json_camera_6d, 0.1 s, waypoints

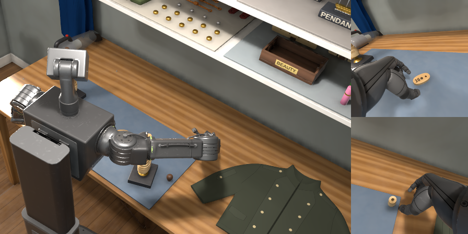R 144 134 2053, -35 44 83, 74 -40 53, 25, tips 13 14 104, 13 65 105, 6 37 62, -9 34 56, -18 33 50. L -305 50 2076, 40 64 66, 4 70 -71, 29, tips 13 -10 104, 13 -68 105, 5 -36 62, -8 -34 56, -17 -32 50. Base. Camera 1596, 11 -71 -70
{"right": {"position": [0.144, 0.134, 2.053], "rotation": [-0.568, -0.801, 0.189, 0.745, -0.403, 0.532], "gripper": 0.025, "thumb": [0.013, 0.014, 0.104], "index": [0.013, 0.065, 0.105], "middle": [0.006, 0.037, 0.062], "ring": [-0.009, 0.034, 0.056], "little": [-0.018, 0.033, 0.050]}, "left": {"position": [-0.305, 0.050, 2.076], "rotation": [0.915, -0.315, -0.253, 0.045, 0.701, -0.712], "gripper": 0.029, "thumb": [0.013, -0.010, 0.104], "index": [0.013, -0.068, 0.105], "middle": [0.005, -0.036, 0.062], "ring": [-0.008, -0.034, 0.056], "little": [-0.017, -0.032, 0.050]}, "base": [0.000, 0.000, 0.000]}

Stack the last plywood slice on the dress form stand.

{"right": {"position": [0.145, 0.134, 2.054], "rotation": [-0.568, -0.801, 0.189, 0.745, -0.403, 0.532], "gripper": 0.025, "thumb": [0.012, 0.013, 0.104], "index": [0.013, 0.065, 0.105], "middle": [0.006, 0.037, 0.061], "ring": [-0.008, 0.034, 0.056], "little": [-0.017, 0.033, 0.049]}, "left": {"position": [-0.309, 0.055, 2.094], "rotation": [0.913, -0.337, -0.228, 0.083, 0.703, -0.707], "gripper": 0.029, "thumb": [0.013, -0.011, 0.104], "index": [0.013, -0.068, 0.105], "middle": [0.005, -0.036, 0.061], "ring": [-0.008, -0.034, 0.055], "little": [-0.018, -0.032, 0.049]}, "base": [-0.001, 0.000, 0.000]}
